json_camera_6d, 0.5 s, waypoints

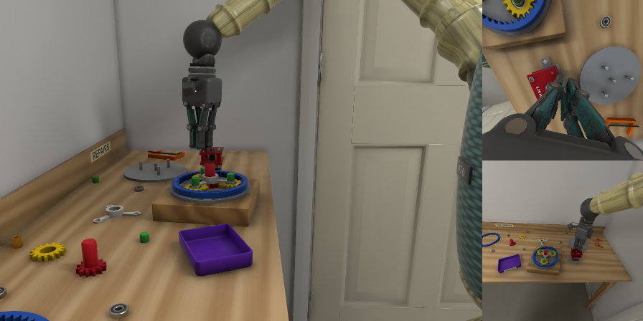R -95 -48 982, -3 97 22, -82 -15 56, 6. Camera 295, 0 -97 -25
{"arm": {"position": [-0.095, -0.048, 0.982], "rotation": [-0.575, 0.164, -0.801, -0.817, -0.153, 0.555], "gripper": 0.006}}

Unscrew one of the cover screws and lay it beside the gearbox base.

{"arm": {"position": [-0.093, -0.046, 0.982], "rotation": [-0.487, 0.173, -0.856, -0.873, -0.126, 0.471], "gripper": 0.000}}
